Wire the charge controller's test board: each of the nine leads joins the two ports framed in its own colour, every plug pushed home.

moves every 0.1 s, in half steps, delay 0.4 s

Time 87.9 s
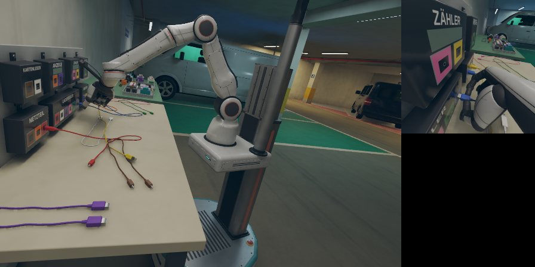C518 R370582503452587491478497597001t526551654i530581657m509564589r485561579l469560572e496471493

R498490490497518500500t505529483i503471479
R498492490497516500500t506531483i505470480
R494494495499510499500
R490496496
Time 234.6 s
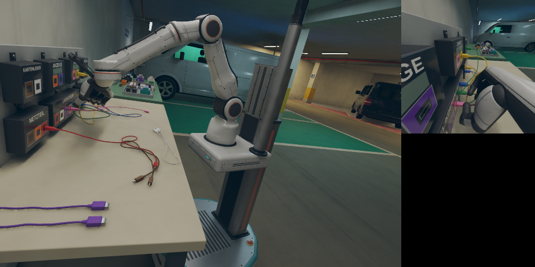C518 R382569478444582505489486598010t524544655i525590657m508562605r486557594l470556585e506467485

R553476561499470499500
R553478566500470500500
R553482569501470501500
R550488569501472501500
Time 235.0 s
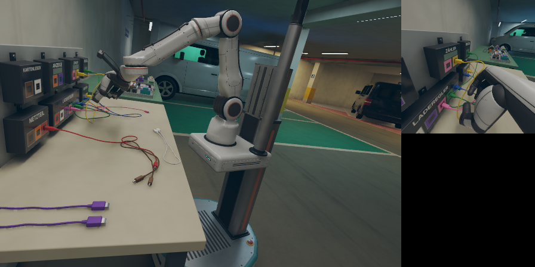C518 R394563487446584492465486593010t524544655i525590657m508562605r486557594l470556585e527460497

R547494569501476499500
R546500565501478499500
R544506564499482499500
R542512564497486497500
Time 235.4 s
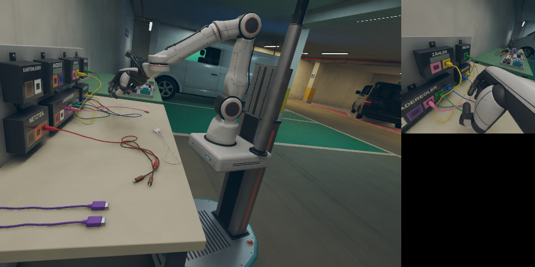C518 R404559499449584480446486583010t524544655i525589657m508562605r486557594l470556585e544458503

R534516560496486496500
R531520557494486495500
R528524549496482493500
R522522540498480493500
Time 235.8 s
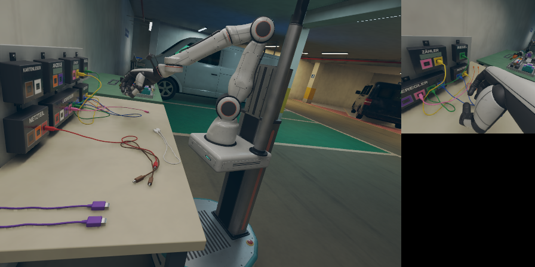C518 R416560515454583470431488571010t524544655i525589657m508562605r486557594l470556585e559460499

R514518529498482493500
R506510517498484496500
R503504506
hold
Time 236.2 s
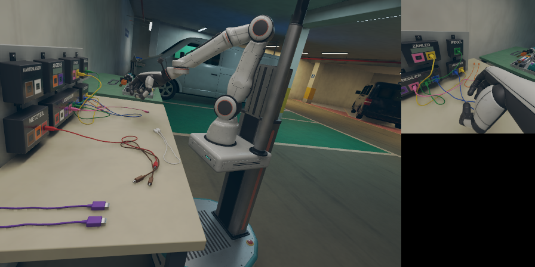C518 R423564526461584461422493562010t524544655i525589657m508562605r486557594l470556585e553459496

hold
hold
hold
hold
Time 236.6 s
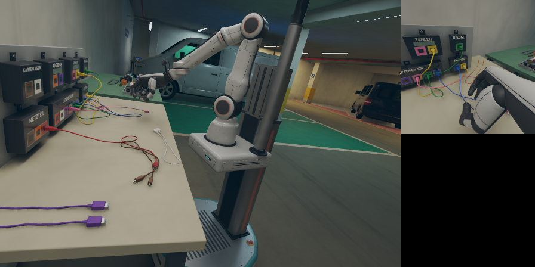C518 R425566529467584457416495554010t524544655i525589657m508562605r486557594l470556585e549459498

R499500499
hold
hold
hold
B503496500
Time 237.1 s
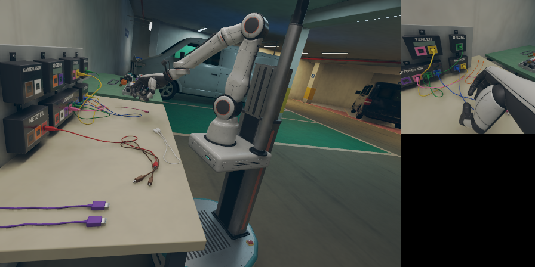C518 R425566529467584457416495555010t524544655i525589657m508562605r486557594l470556585e549459498

B510486500
B518475500
B522469500
B520471500
B513481500
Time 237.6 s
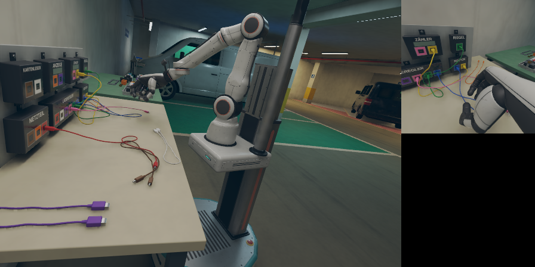C518 R424566529467584457416495555010t524544655i525589657m508562605r486557594l470556585e549459498

hold
hold
hold
hold
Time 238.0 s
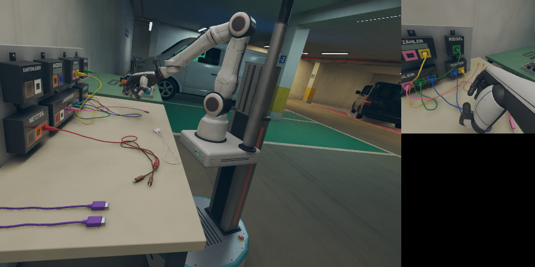C518 R409566536467584457416495555010t524544655i525589657m508562605r486557594l470556585e533459506

hold
hold
hold
R502496507500490500500
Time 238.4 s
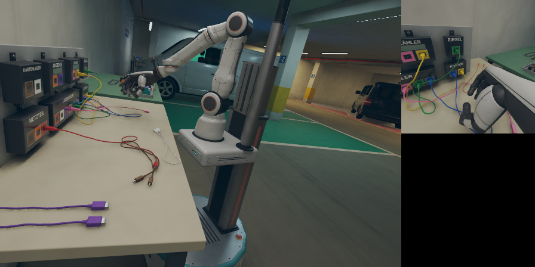C518 R409566536467584457416495555010t524544655i525589657m508562605r486557594l470556585e534459505

R503494517500480500500
R508496532496472499500
R513500545494466497500
R516506556494462497500
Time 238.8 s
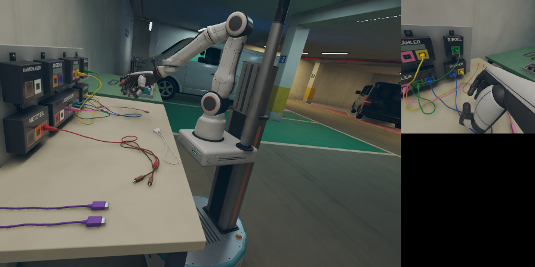C518 R409566536467584457416495554010t524544655i525589657m508562605r486557594l470556585e534459505

R517510560493460499500
R517512560493458499500
R519514559496456499500
R517516557497452500500
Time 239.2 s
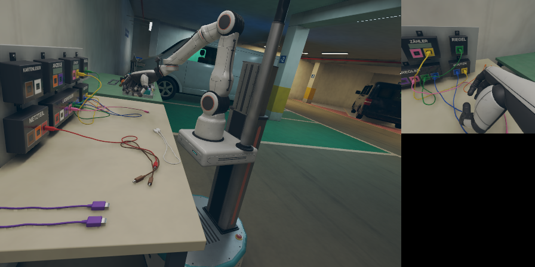C518 R412565544479583449406497533010t524544655i525589657m508562605r486557594l470556585e524458511

R517516557499450501500
R516516553500448503500
R514516549503446503500
R513518545506442503500
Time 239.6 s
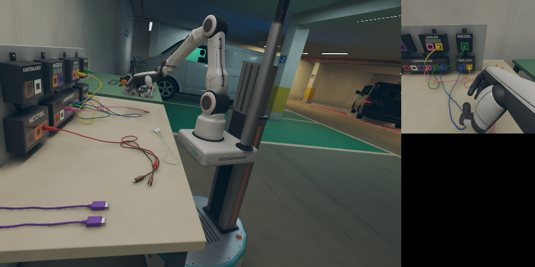C518 R417568558500581442400497496010t524544655i525589657m508562605r486557594l470556585e506464534

R511518541506442503500
R510520536506442500500i501500500
R511522532507442498500
R509524525507442498500i500499500
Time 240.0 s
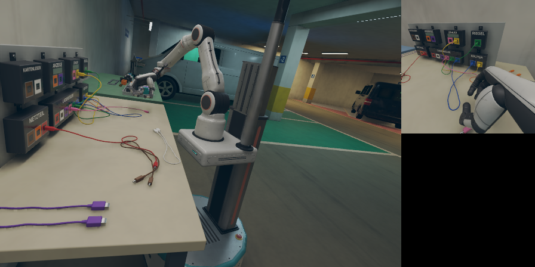C518 R422572570521583448411495456010t524544655i525589657m508562605r486557594l470556585e493475551

R505524518506446497500i499500500
R502522510503458497500
R500516500501472496500
R500508497501484496500
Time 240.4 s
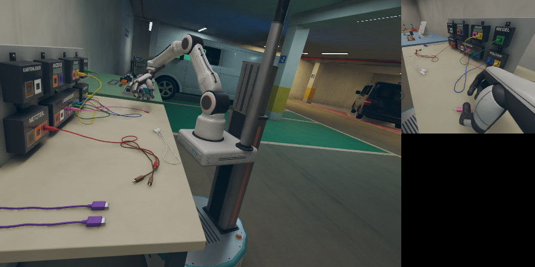C518 R425577579540585466439497421010t524544655i525590657m508562605r486557594l470556585e481487559

R500504497501492499500
hold
hold
R501498499
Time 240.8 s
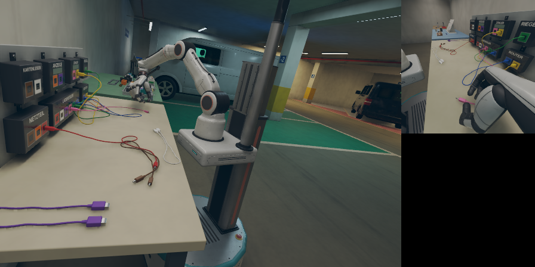C518 R426581581548585478459500409011t524544655i525590657m508562605r486557594l470556585e474494560

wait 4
R503498497
hold
hold
hold
R509524476500506500500
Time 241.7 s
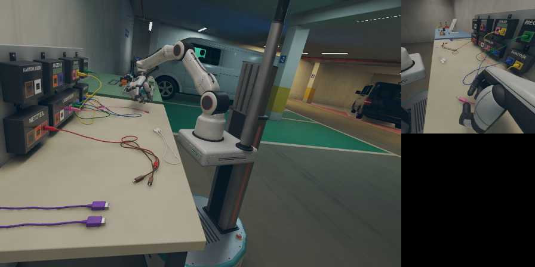C518 R426581581548585479460500408011t524544655i525590657m508562605r486557594l470556585e474494560

R517546458500514500500
R517548464
R511536480
R505528491
R503522497
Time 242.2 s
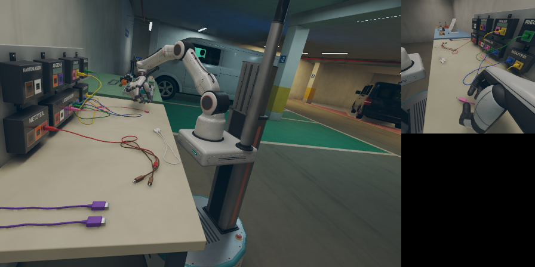C518 R426583579548585478458500409011t524544655i525590657m508562605r486557594l470556585e475493559

R501518499
R501516499
R501512499t500503500i500497500
Rt499504500i500496501
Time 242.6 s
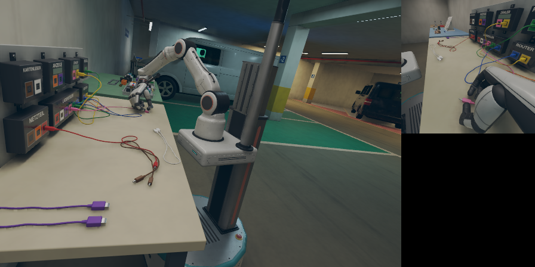C518 R429592574548585476454500411011t524544655i525590657m508562605r486557594l470556585e476492558

hold
Ri500497501
Rt498502501i500497501
Rt498502501i500497501
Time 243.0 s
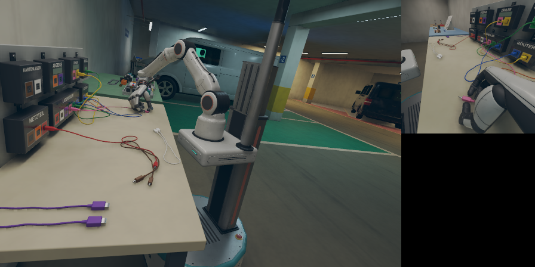C518 R429594574547585476454500411010t526544654i525589655m508562605r486557594l470556585e475492559

Rt498503501i500497501
Ri500496501
Rt498503500
Rt498503500i500496501
Rt498499500i499500501
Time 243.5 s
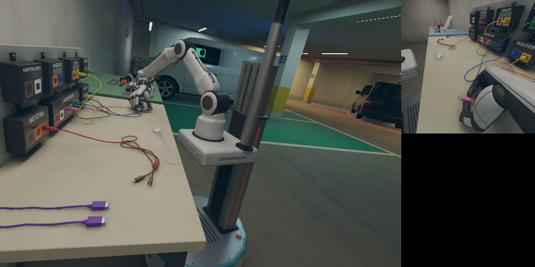C518 R429594574547585476454500411003t526548654i526584656m508562605r486557594l470556585e475492559

Rt499505498i501495498m500500498r500500498l500500499
Rt500512494i502489494m500500495r500500496l500500496
Rt501518492i503484492r500500496l501500496
Rm500500495r500500496l501501496
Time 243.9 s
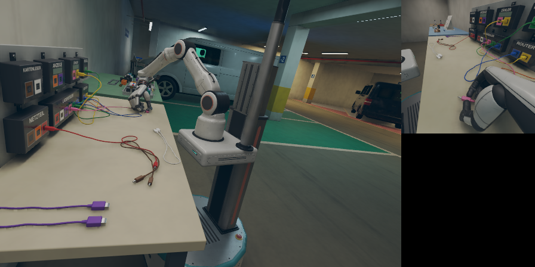C518 R428594574547585476454500411000t526550654i526581656m508562605r486557594l470556585e475492559

Rm501500496r500500496l501501496
Rm501500496r500501496
Ri502484492m500500496r500501496l501501497
Rm500500496r500501496l500501497
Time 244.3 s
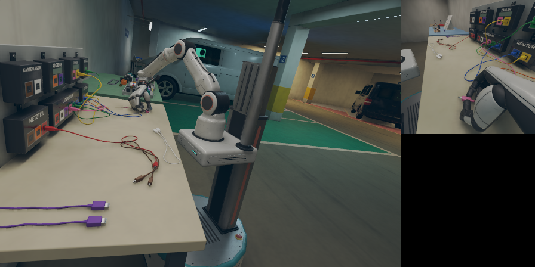C518 R429595574547585476454500411000t527551653i527580655m509562601r486557590l470556581e475493559

Rt500517492m500500496r500501496l500501497
Ri499484491m500500496r500501496l500501497
hold
Rm500501497r499502498l500501498
